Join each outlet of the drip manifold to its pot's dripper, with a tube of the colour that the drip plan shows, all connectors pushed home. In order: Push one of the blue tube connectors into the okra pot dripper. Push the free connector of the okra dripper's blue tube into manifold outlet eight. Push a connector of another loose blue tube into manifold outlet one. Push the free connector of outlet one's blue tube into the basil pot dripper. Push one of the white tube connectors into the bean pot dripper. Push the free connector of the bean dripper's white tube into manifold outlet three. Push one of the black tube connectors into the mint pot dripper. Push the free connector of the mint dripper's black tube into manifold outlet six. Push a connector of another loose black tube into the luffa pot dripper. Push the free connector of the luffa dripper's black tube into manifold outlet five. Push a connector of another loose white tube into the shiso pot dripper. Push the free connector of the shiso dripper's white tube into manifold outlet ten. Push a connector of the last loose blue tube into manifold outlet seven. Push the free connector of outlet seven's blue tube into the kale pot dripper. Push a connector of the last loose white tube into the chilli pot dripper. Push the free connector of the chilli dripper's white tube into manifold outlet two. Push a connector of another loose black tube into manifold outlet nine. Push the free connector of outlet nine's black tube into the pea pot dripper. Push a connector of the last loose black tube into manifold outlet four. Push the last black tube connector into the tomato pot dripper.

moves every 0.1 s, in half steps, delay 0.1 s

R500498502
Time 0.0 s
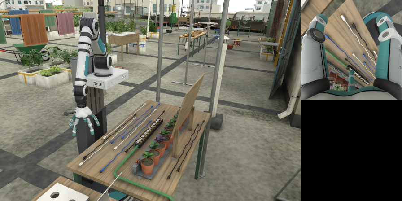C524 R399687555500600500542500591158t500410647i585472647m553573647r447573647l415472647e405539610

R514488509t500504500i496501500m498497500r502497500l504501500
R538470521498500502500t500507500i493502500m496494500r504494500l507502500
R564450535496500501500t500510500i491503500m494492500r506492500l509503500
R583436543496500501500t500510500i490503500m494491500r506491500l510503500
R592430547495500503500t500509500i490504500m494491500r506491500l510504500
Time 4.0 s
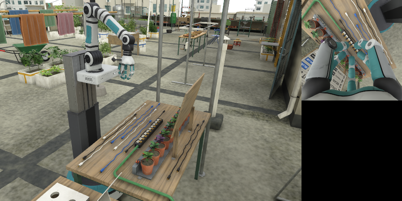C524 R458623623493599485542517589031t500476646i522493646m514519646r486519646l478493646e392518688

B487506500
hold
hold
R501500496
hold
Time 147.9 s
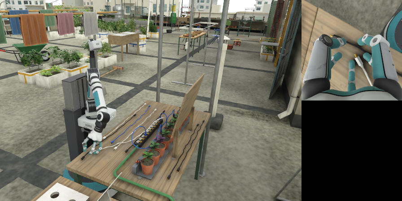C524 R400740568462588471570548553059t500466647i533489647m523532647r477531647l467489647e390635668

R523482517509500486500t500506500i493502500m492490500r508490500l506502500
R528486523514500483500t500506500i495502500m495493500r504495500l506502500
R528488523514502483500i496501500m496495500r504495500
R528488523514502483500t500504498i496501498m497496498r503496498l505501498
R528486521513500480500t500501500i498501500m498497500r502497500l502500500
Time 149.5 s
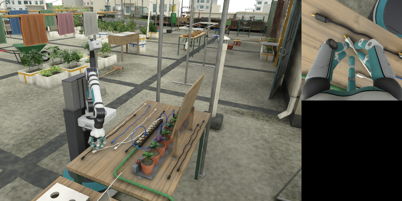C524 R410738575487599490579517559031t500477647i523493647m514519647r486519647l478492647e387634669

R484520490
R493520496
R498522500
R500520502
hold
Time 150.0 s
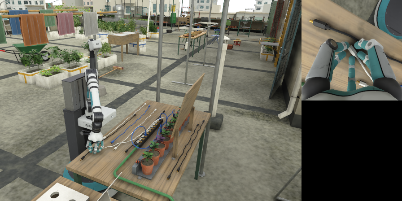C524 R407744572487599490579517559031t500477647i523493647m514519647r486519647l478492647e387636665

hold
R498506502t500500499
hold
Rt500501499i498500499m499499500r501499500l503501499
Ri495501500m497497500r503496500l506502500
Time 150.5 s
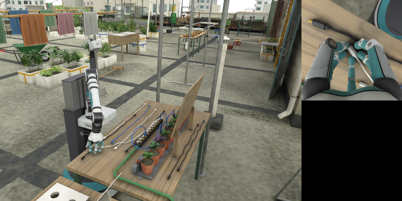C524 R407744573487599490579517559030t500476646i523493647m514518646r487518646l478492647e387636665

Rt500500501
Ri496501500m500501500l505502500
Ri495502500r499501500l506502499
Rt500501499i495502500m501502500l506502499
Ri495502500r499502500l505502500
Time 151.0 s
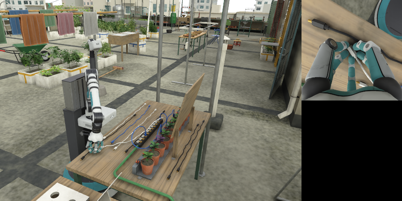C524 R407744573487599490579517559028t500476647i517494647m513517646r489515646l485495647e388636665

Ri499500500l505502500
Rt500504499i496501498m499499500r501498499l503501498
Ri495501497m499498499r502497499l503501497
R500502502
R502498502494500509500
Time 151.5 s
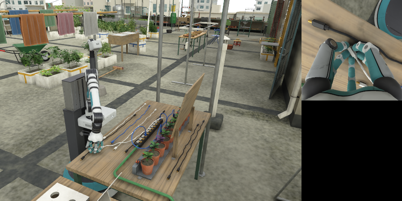C524 R407744573487599490579517559027t500476647i515496647m512517645r488516646l487496646e387636665

R503496505488500518500i496501498r502498499
R503494505483500523500
R503494505483500521500
R503496503489500512500l503500499
hold
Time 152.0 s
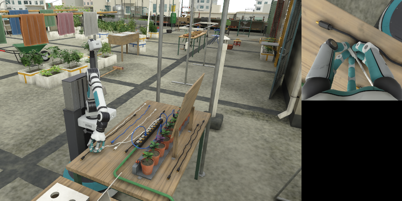C524 R407743573472593479575535556026t500478647i515496647m512517645r489515646l488496646e390635668

Rm498498499
hold
Rt500506497i491503495m495494497r505494496l508502496
Rt500518490i475508483m486481486r515480485l524507483
Rt500530478i461513463m477468468r524468466l538512463
Rt500533473i457514450m474465457r526465455l541514450
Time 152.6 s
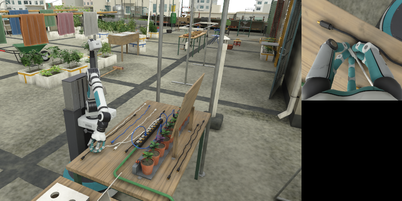C524 R407743573471593478575536556019t500482645i512496645m511515644r490513644l490496645e390635668

R498500502t500526478i457515450m474466458r526467456l542516450
Rt500523481m474468460
R500502502502500500500r526468457l542514450
R500492502
R500476502
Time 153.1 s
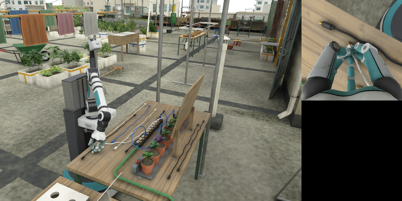C524 R407742573470593478574537556007t500493638i511495645m510510642r490509643l491497644e390635668

R498452502
R498438502
R500458502
R500484502
hold
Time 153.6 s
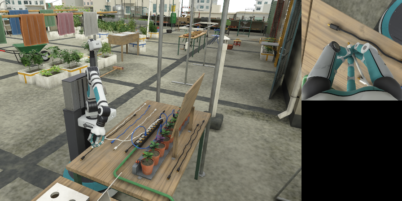C524 R407732573471593478574536556007t500493638i510495645m510510642r490509643l491496644e388633672

hold
hold
R507472506
R517442514501502496500
R530418529501510488500
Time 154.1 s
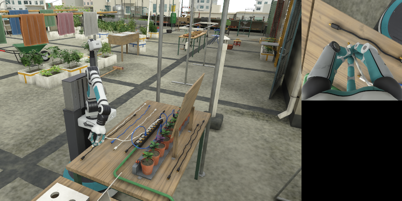C524 R409728574471593478575536556007t500493638i510495645m510509642r490509643l491496644e388633673

R542410542502520480500
R556412553503522478500
R565424559503522476500
R570434565505522477500
R573442567505522477500
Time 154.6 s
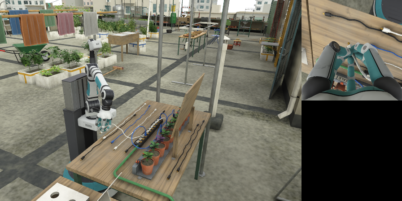C524 R423706587485598484589520542007t500493638i510495645m510509642r490509643l491496644e385630684

R579452571505522477500
R580458573503524476500
R582464576504524474500
R582470576506522475500
R583476576505522477500
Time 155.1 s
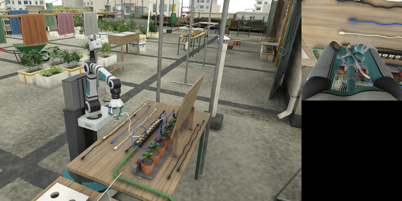C524 R445695607504599488597499522007t500493638i510495645m510509642r490509643l491496644e381628694

R583480576503522476500
R583484576504522474500
R585486576506522475500
R585490576506522475500
R585496576503522476500
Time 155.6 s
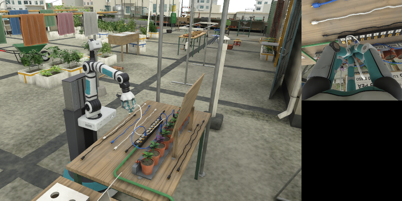C524 R469690628523597489597477501006t500493638i510495645m510509642r490509643l491496644e377628700

R585500576503522476500
R587504577504522474500
R588508575504522474500
R586514572503522476500
R587522571503522476500
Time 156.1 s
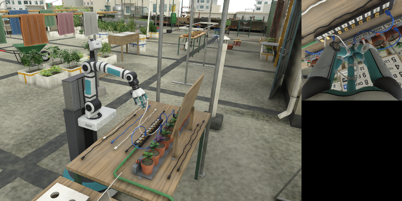C524 R495691651542589484587455479006t500493638i510495645m510509642r490509643l491496644e376628700

R587532569504520474500
R579550559503518478500
R568568544502514482500
R544582522
R520586502501502496500
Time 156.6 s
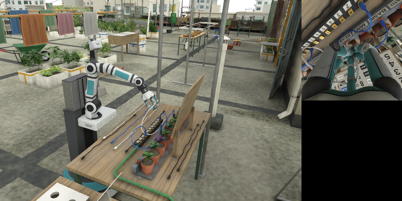C524 R514703664553582479575443466006t500493638i510495645m510509642r490509643l491496644e383628698

R508580493
R506570493
R503554495
R501542496
R500520498
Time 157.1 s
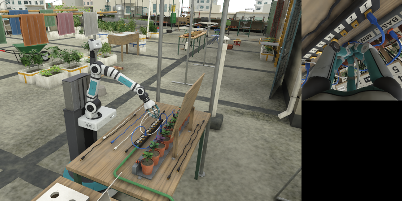C524 R517723663553582479574443465006t500493638i510495645m510509642r490509643l491496644e393630696

R498506500
hold
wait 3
R497498497
hold
R497498497
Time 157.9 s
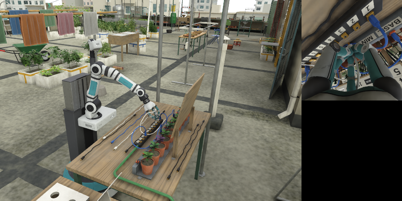C524 R517724663553582479574443465006t500493638i510495645m510509642r490509643l491496644e393630696

hold
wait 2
R496508501502500502500
R496520501
R498522500
R498516500
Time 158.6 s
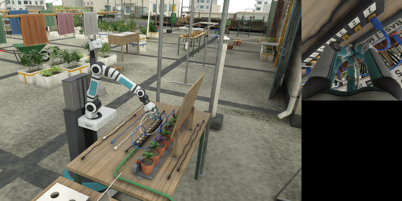C524 R517726663552583479575444465006t500493638i510495645m510509642r490509643l491496644e394630696

R498514500
R498514500
R498514498
R500516498
R503514497
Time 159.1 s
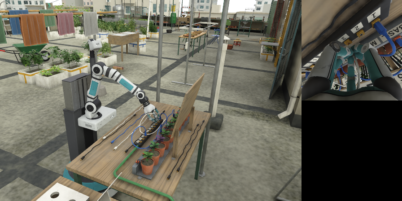C524 R517731663552583479575444465006t500493638i510495645m510509642r490509643l491497644e396630695

hold
hold
R503514497
R503522497
R503526497
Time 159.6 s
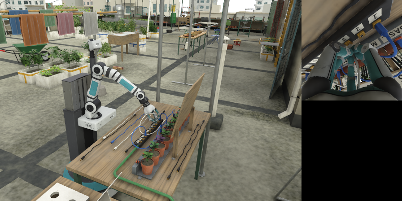C524 R517732663552582479575444465006t500493638i510495645m510509642r490509643l491497644e397630695

R505530495
R507530495
R508536493
hold
R510536494501500504500
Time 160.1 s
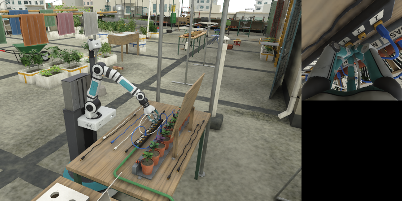C524 R517733663553582479574443465007t500494637i510496644m510510642r490509643l491497644e398631695

hold
hold
R505526495
R503516495t500519484i458514452m475469462r526468458l542513451
R503510497t500511492i468512468m480477476r521476473l532511468
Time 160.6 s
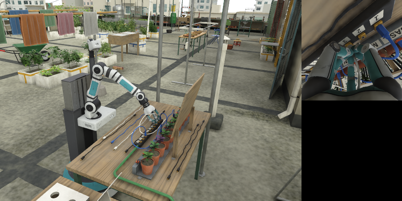C524 R517733663553582479575443465007t500494637i510496644m510510642r490509643l491497644e398631695

R501506496t500494504i492504492m493495496r507495494l507503492
R498504498t500481508i513497501m505511504r495511503l486496501
R498500498t500478509i517496502m507514505r493515504l482495502
R492488500t500480508i518496503m507515505r493516504l483495503
R485472505t500493502i510497502r494513503l490497502
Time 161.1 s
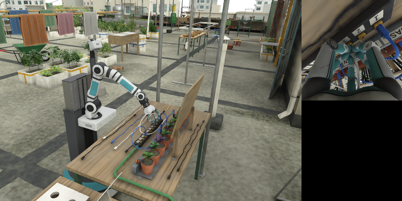C524 R517733663552583479575444465025t500479644i518494644m513516644r488515644l483494644e398631695

R474456508i503499501m501502501r496508502l497499501
R465446511
R458434515t500501500
R453428518r499500500
R451428518i499500500r500499500
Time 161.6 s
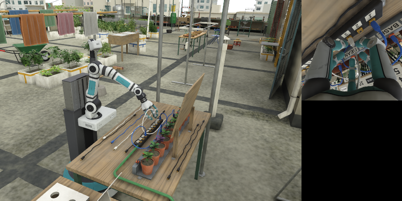C524 R510721666552583479575444465044t500472646i527491647m516523647r481528648l473491647e386628698

R456436515r501498500
R474460508r502497500
Rr502496499
hold
Rr501497499
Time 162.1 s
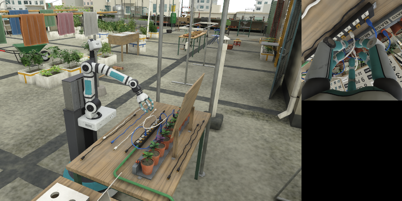C524 R501708669552583479575444465041t500473647i526491647m516523647r482525648l473491647e373628700

hold
hold
hold
hold
R484476507504506493500t500503500i496502500m498496500r502497500l503501500
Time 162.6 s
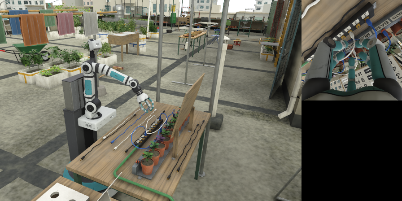C524 R502709669552583479575444465040t500473647i526491647m516523647r483522647l473491647e373628700

R475448513509512486500t500504498i494502497m496494497r504495497l506502497
R492424517520522482500t500517492i477508487m486480487r514481488l523507488
R521414517529532480500t500502500i499501500m499499500r501499500l501500500
R536406522536536477500t500505498i493503497m495494497r505494497l507502497
R537400529538536478500t500511494i484505491m490487491r510487491l515505491
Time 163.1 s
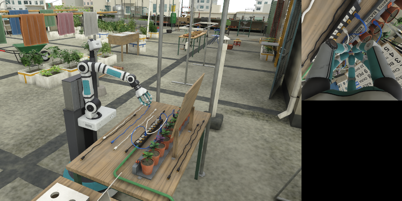C524 R501694673559579481561442446012t500484642i512496640m508510640r492511641l487496640e365629702

R532398540540532478500t500496503i507498504m504506504r496505504l494498504
R527406555541526480500
R516428575542522487500t500490505
R506458592542518495500m504505502
R489510588541518507500
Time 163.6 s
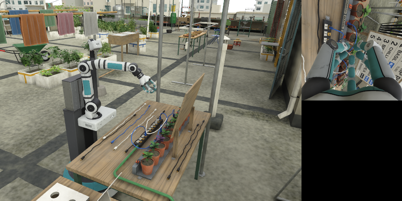C524 R510668690568573493530464412028t500477646i521494646m513518647r487517647l479493646e366629700

R471558574539520517500l499500500
R458588552536522524500r500501500
R451598534533524528500
R446600521528526531500
R442600512524528532500
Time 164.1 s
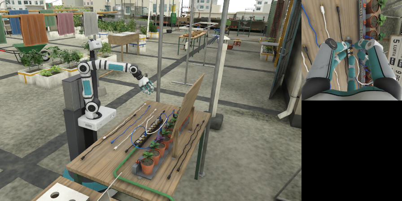C524 R502684706555583506515497401031t500477646i522493647m514519646r486519647l478493647e365629700

R437598506522530531500
R434594504520530531500
R428590500517530533500
R425590498517532533500
R422586499515534532500
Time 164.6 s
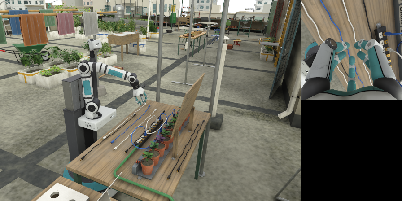C524 R484711708531594511485516403031t500477646i522493647m514519646r486519647l478493647e365629700

R422580499511530531500
R437570498506520528500
R456556496503508521500
R478532497502502511500
hold
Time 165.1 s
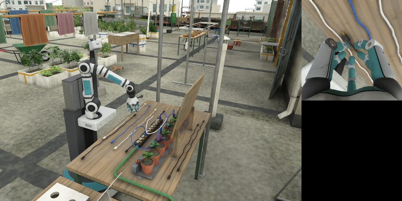C524 R466732708509598515459517410031t500477646i522493647m514519646r486519647l478493647e368628700

hold
hold
hold
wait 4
R505512507513500495500
R509522516525500489500
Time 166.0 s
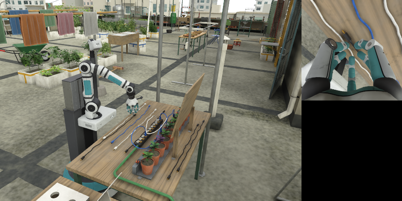C524 R465734708508598516459518411031t500477646i522493647m514519646r486519647l478493647e368628700

R509526516530500486500
R507524516530500486500
R504524509523500489500
R502522500516500491500t500498500i502499500m501502500r499502500l498500500
R500520498t500495500i505498500m503504500r497504500l495499500
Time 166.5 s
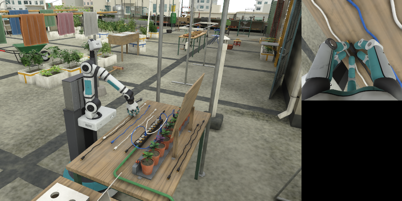C524 R468741713518590539462543418031t500477646i522493647m514519646r486519647l478493647e372628700

R498514500
R497506505
R496502509
R497500512498502502500m501502501r497504501
R499500512493502503500t500501500i498501500m500500501r498501501l502500500
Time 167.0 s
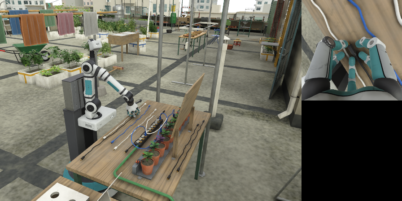C524 R468743714519589541463545419038t500472646i527491647m516522646r486521646l473492647e374628700

R502502509487500505500t500504500i495502500m498497501r501498501l505501500
R503504505482500508500m497496500r501497501
R504506501477500511500t500502500i498500500m499499500r500499501l502501500
R504506499477500511500t500508496i487504493m492490494r507490494l512504494
R504506499477500509500t500517491i476507486m486481487r514482487l523508486
